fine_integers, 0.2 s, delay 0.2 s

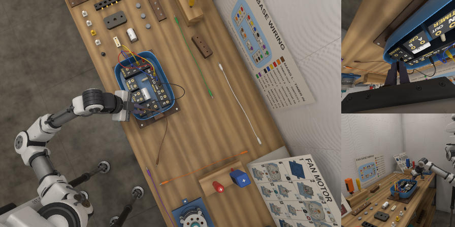R 636 49 964, 30 -52 -80, 86 51 -1, 8. Base. Camera 621 -109 1943, 8 5 -100, 58 -82 0
63641,4918,96353,12629,22229,-4261,823,0,0,0

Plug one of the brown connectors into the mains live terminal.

63640,4918,96355,12627,22229,-4263,12,9,19,1
